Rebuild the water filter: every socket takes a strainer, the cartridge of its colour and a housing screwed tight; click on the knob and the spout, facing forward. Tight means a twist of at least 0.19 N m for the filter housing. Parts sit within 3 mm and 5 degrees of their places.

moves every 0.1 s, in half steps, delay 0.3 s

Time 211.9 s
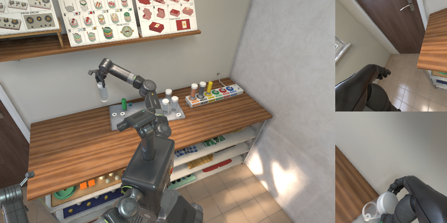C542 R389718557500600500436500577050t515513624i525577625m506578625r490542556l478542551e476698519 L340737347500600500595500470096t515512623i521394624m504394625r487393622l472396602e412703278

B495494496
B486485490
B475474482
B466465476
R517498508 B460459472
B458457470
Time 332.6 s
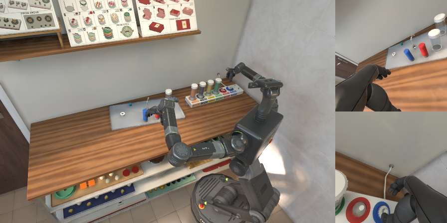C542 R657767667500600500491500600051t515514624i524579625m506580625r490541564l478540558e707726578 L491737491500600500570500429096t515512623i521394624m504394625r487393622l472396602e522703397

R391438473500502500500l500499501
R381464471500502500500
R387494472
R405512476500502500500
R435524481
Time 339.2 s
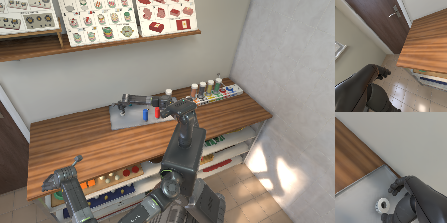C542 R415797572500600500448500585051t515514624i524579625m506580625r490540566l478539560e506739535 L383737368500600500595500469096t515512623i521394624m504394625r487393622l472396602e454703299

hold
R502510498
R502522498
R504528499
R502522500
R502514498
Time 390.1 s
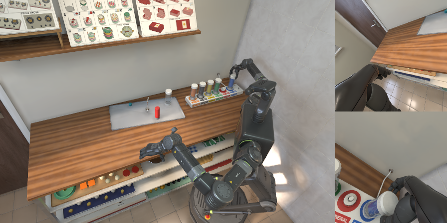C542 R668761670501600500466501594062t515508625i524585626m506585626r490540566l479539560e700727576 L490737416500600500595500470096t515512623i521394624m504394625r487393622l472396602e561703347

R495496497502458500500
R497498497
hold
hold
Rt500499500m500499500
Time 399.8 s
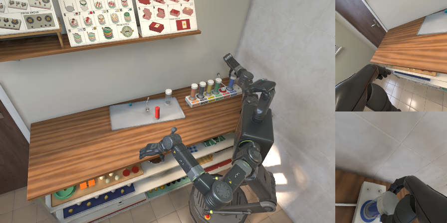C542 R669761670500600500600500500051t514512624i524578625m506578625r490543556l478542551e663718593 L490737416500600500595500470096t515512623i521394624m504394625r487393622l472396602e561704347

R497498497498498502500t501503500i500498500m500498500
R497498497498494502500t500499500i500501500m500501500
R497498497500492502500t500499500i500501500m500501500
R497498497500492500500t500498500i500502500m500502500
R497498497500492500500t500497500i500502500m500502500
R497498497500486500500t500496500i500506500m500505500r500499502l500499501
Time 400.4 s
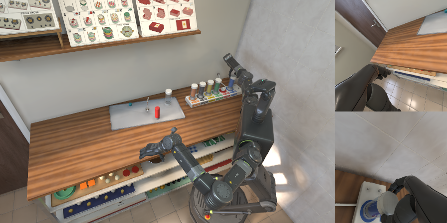C542 R669761670500600500600500500053t515511624i524579626m506579625r490543556l478542551e663718593 L490737416500600500595500470096t515512623i521394624m504394625r487393622l472396602e561704347

R498496498500464500500t500498500m500505500r500498504l500499504
R500496498500438500500i500503500r500499503l500499503
R502498498500410500500t500501500m500501500r500499506l501499505e609510461
R500498498500392502500
R498498498500382502500i500499500r500499505l500500503e605518446
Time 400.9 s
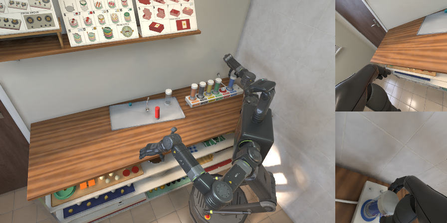C542 R668762670500600500600500510062t515507624i524584626m506584625r490542557l478541551e670718592 L490737416500600500595500470096t515512623i521394624m504394625r487393622l472396602e561704347

R498496498500378500500r500500502l500500502
R496498499500380500500r500500502e571522448
R498496500500382500500
R496496501502388502500l501500501
R498496502502398502500
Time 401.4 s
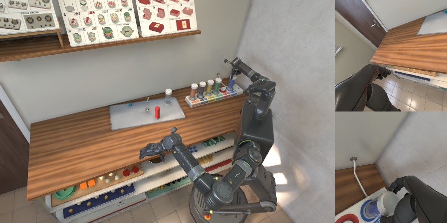C542 R668762670500600499551500586063t515508624i524585626m506586625r490540565l478540558e695721580 L490737416500600500595500470096t515512623i521394624m504394625r487393622l472396602e561704347

R498496502502404502500
R498496500502404502500l500499501
R496496499502406500500
R496496499502414500500
R496496499500426500500
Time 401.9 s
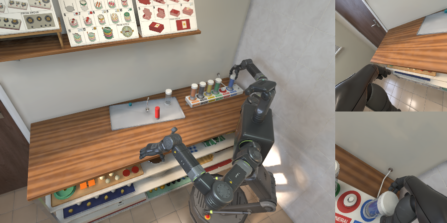C542 R668762670501600499469501595063t515508624i524585626m506586625r490540566l479540559e701725576 L490737416500600500595500470096t515512623i521394624m504394625r487393622l472396602e561703347

R497498497500454500500
hold
R500498498500496498500
hold
hold
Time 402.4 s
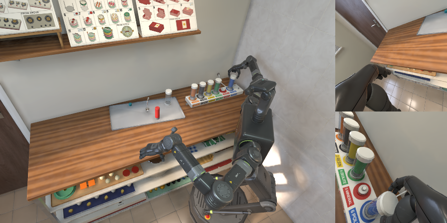C542 R668761670499600500413499550063t515508624i524585626m506586625r490540566l479539560e686722586 L490737416500600500595500470096t515512623i521394624m504394625r487393622l472396602e561703347

hold
Rt501505500i500495500m500495500
hold
Rt501500500i500495500m500495500
Rt500499500i500495500m500495500
Ri500495500m500495500
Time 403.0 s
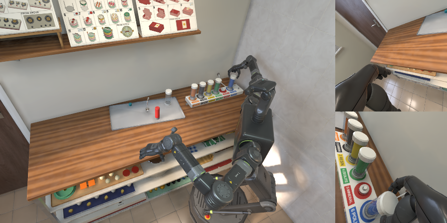C542 R668762670500600500412500548061t515509624i524584626m506585625r490540566l479539560e685722586 L490737416500600500595500470096t515512623i521394624m504394625r487393622l472396602e561703347

Ri500499500m500495500
Rt500505500i499498500m500499500
Rt501512500i499496500m500497499r500500498l500501498
Rt501518499i499493499m500494498r500500497l501500497
Ri499492499m500493498r500500497l501501497
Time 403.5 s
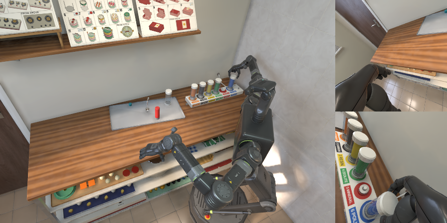C542 R668762671500600500412500548055t515508624i524578626m506577626r490540566l479539560e685722586 L490737416500600500595500470096t515512623i521394624m504394625r487393622l472396602e561703347

R498498498500514500500t501517498i499490498m500491498r500500497l501501497
R498498500500538500500r500500497
R498498498500564500500r500500497l500500498
R498498498500584500500r500500497l500500498e570514452
R498498498500594500500
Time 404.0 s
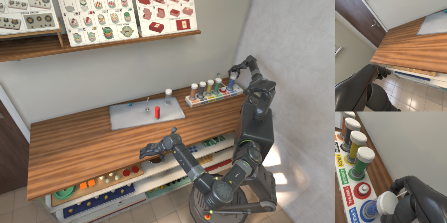C542 R668762670500600500415500553051t514511625i524577625m506577625r490540562l479540556e686723585 L490737416500600500595500470096t515512623i521394624m504394625r487393622l472396602e561703347

R498498498502596500500t502517498r500501497l500501498e539494472
R498498498502596500500e520492484
R497498497500600500500
R498498498498606500500t503517498r499501499l500501498
R497498497498610500500e460482532
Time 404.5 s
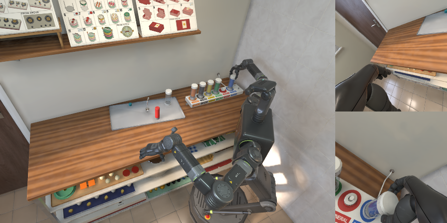C542 R668762670500600500472500596051t514511624i524577625m506577625r490541558l479541553e701724575 L490737416500600500595500470096t515512623i521394624m504394625r487393622l472396602e561703347

R497498497500612498500
R497498497500612498500r500501499
R497498497498614498500
R497496497498604500500
R497496495498586500500t506516499m499489498r500501500
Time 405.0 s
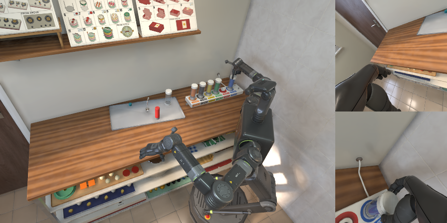C542 R669762670499600500550500587051t514512624i524578625m506578625r490542556l478542551e696721580 L490737416500600500595500470096t515512623i521394624m504394625r487393622l472396602e561703347

R498496491498556500500
R498496491498528500500t508515499m498488497
hold
Rt510515498m498486496
hold
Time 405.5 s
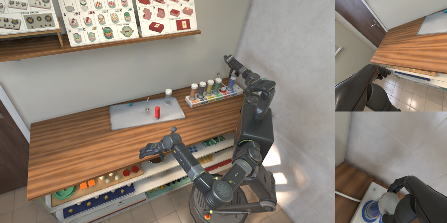C542 R668762671500600501596500527050t511513624i525576625m508580626r490543556l478542550e676718590 L490737416500600500595500470096t515512623i521394624m504394625r487393622l472396602e561703347

R498498491498508500500
R498498491498518500500t510515498m499488497
R497496493498528500500
R497496493498534502500
R495498497498530502500
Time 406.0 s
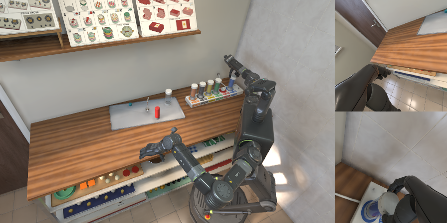C542 R669762671500600501597500524051t512512624i526577625m506579625r490543556l478542550e675718590 L490737416500600500595500470096t515512623i521394624m504394625r487393622l472396602e561703347

R495498497498520500500t511517499m500491498
hold
Rt505516499m500490498
hold
Rt503514498m499490498
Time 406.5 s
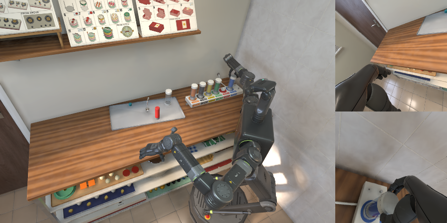C542 R669762670500600501600500505050t517512624i525577625m506578625r490543556l478542550e666718593 L490737416500600500595500470096t515512623i521394624m504394625r487393622l472396602e561703347

R495498495498500502500t502506499i499496499m500496499
R495498495498498502500t500499500i500501500m500501500
R495498495498496502500i500501500
R497498495500494500500t500498500i500501500m500501500
R497498495500492500500t500498500i500501500m500501500
R497498497500492500500t500496500i500503500m500503500
R498494498498476500500t499497500i499506500m500505500r500498503l500498504
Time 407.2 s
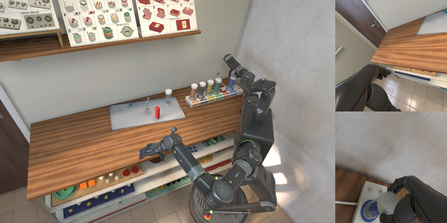C542 R669762670500600500600500507054t517511625i525579625m506580625r490543556l478542550e666718593 L490737416500600500595500470096t515512623i521394624m504394625r487393622l472396602e561703347

R498486498498454500500i498506500l500499503
R497468495500452500500t498500500i499503500m500502500r500498507l501498505
R494450492502472502500r500500504l501499503
R464442478500480502500i500499500r500500503
R427448459500472500500r500500502l500500502
